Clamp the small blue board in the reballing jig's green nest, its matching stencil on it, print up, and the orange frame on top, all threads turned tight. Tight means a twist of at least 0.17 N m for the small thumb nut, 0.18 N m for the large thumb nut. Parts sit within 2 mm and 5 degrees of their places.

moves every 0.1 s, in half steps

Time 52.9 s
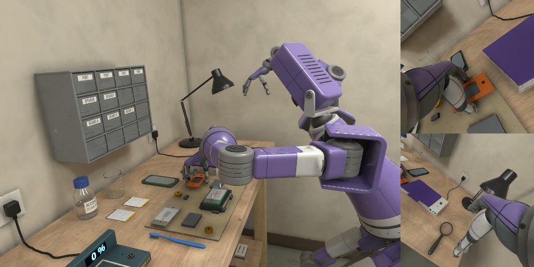C514 R575538595500600500404500530096t515488623i521606624m504606625r487607622e663523573 L492610500500600500592500461066t515494625i524413625m506413625r490460566e522561415

Lt500489500i500512500m500512500
Lt500490500i500505500m500505500
Lt500498500i500501500m500501500
Lt501491499i500503500m500503499r500500498
Lt501485498i499507499m500507498r500500497
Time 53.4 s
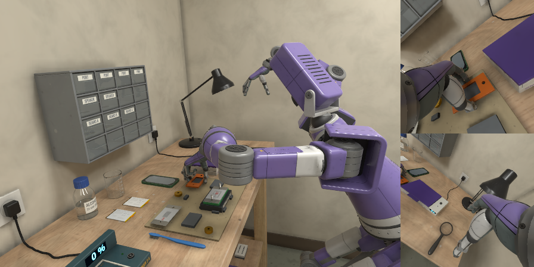C514 R575538595500600500404500530096t515488623i521606624m504606625r487607622e663523573 L492609500500600500592500461053t515488625i524420626m506420626r490460566e522561415

Lt501483498i499508499m500508498
Lt501482498i499511499m500510498r500500497
Lt501482497m500510498r500500497
hold
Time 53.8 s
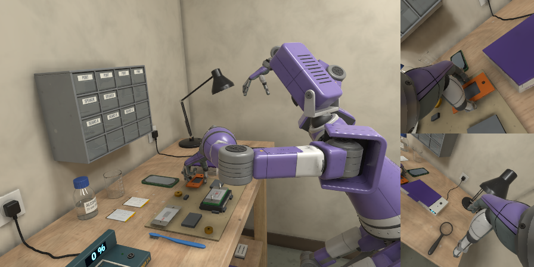C514 R575538595500600500404500530096t515488623i521606624m504606625r487607622e663523573 L492610500500600500592500461051t515487625i524421626m506421625r490460562e522561415

Lr500499497
hold
L500494500
L500488500r500499498
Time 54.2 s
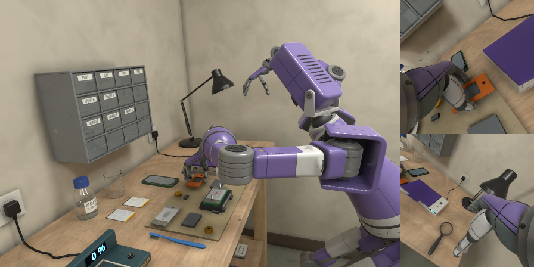C514 R575538595500600500404500530096t515488623i521606624m504606625r487607622e663523573 L492609500500600500592500461051t515487624i524421626m507421625r490459558e522560415

L500474500
L500456500
L504438494r500499498e504462498
L509426479
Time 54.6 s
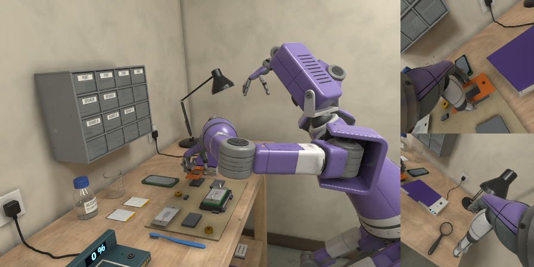C514 R575538595500600500404500530096t515488623i521606624m504606625r487607622e663523573 L493598499500600500592500461051t515487624i524421626m507421625r490458556e523556414

L517436457
L527464430
L536486413
L538496409
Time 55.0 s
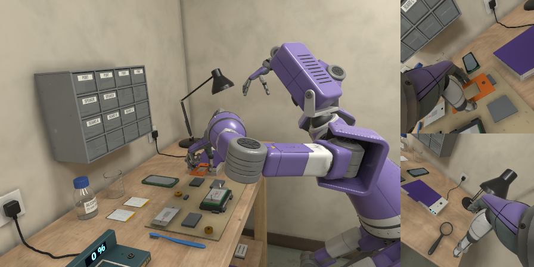C514 R575538595500600500404500530096t515488623i521606624m504606625r487607622e663523573 L499591484500600501592501461051t515487624i524421626m507421625r490457555e527552401

L538500409e536504415
L538502409e544504413
L534504413e548508416
L532512418498500498500
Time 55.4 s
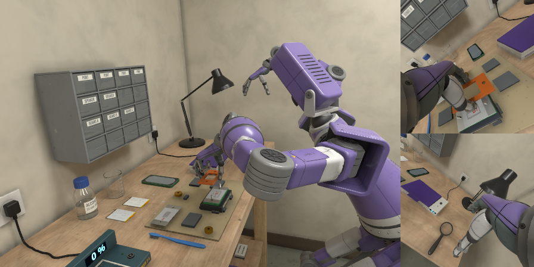C514 R575538595500600500404500530096t515488623i521606624m504606625r487607622e663523573 L507592465500600501592501461051t515487624i524421626m507421625r490457555e536554383

L526518438
L514526469
L505522488
L500514498
